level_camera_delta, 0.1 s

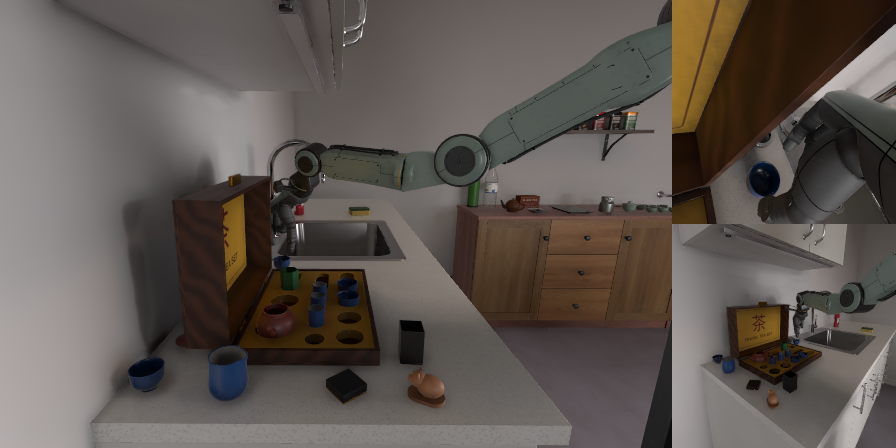R -153 274 929, 1 100 -1, -69 1 73, 42, tips 20 14 148, 19 98 150, 8 53 89, -14 48 79. Base. Camera 354, 0 23 97, 100 0 0

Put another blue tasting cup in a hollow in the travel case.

R498509501501500501499t500499500i500499500m500500500r500500500
